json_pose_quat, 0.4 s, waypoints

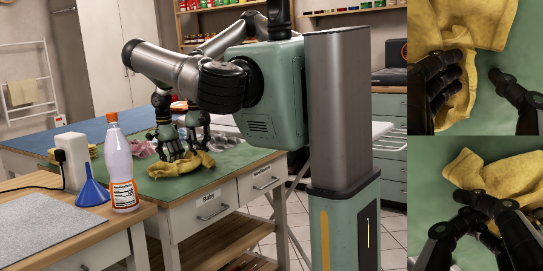R 457 -63 930, 1 0 -100, 50 86 0, 0, tips 0 9 140, 23 -15 139, 0 22 152, -23 -14 138. L 582 -16 880, 0 0 -100, 100 -1 0, 31, tips 0 25 145, 23 -23 146, 0 -24 146, -23 -23 147. Base. Camera -607 1011 1347, 68 -70 -24, -73 -67 -10
{"right": {"position": [0.457, -0.063, 0.930], "rotation": [0.003, 0.260, 0.966, -0.001], "gripper": 0.000, "thumb": [0.000, 0.009, 0.140], "index": [0.023, -0.015, 0.139], "middle": [0.000, 0.022, 0.152], "ring": [-0.023, -0.014, 0.138]}, "left": {"position": [0.582, -0.016, 0.880], "rotation": [0.003, -0.710, -0.705, 0.001], "gripper": 0.031, "thumb": [0.000, 0.025, 0.145], "index": [0.023, -0.023, 0.146], "middle": [0.000, -0.024, 0.146], "ring": [-0.023, -0.023, 0.147]}, "base": [0.000, 0.000, 0.000]}

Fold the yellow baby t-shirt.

{"right": {"thumb": [0.000, 0.026, 0.126], "middle": [0.000, -0.016, 0.136], "ring": [-0.023, -0.013, 0.138]}, "left": {"position": [0.582, -0.016, 0.877], "rotation": [0.002, -0.710, -0.704, 0.000], "gripper": 0.022, "thumb": [0.000, 0.021, 0.145], "index": [0.023, -0.019, 0.146], "middle": [0.000, -0.019, 0.146], "ring": [-0.023, -0.019, 0.147]}}
